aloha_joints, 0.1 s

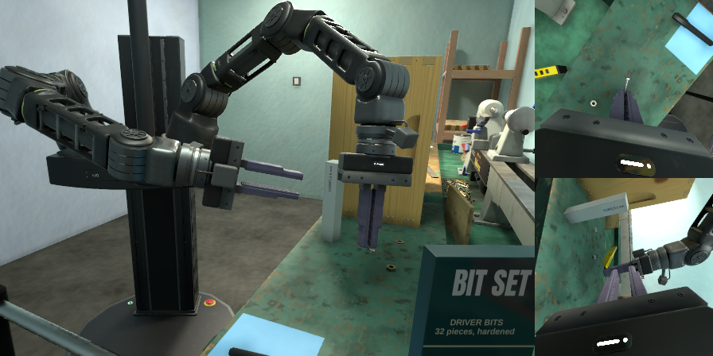R joints -11 90 47 55 21 35 -17, 517 411 174, -11 97 -20, -10 19 98, 22. L joints 47 37 17 72 -23 56 -28, 543 539 85, 16 -5 -99, -4 -100 5, 4. Torso joints 541. Camera 1087 350 335, -97 3 -25, 3 100 2
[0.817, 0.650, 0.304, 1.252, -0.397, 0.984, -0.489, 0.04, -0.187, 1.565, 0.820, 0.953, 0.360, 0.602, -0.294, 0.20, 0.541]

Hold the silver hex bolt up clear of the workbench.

[0.880, 0.505, 0.371, 1.413, -0.326, 1.000, -0.609, 0.00, -0.187, 1.565, 0.820, 0.953, 0.360, 0.601, -0.293, 0.20, 0.541]
